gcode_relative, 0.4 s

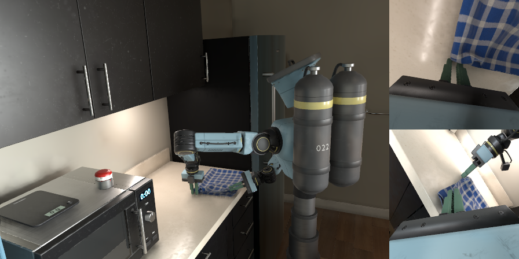R 223 285 950, 25 92 -29, 57 10 81, 3. L 311 462 927, 7 -6 -100, -57 -82 0, 12. Camera -1141 861 1678, 93 -27 -26, -30 -95 -7

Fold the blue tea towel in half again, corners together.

T1 G91 G1 X0.8 Y-0.4 Z-1.0 A-0.7 B-2.4 C0.5 S0.2
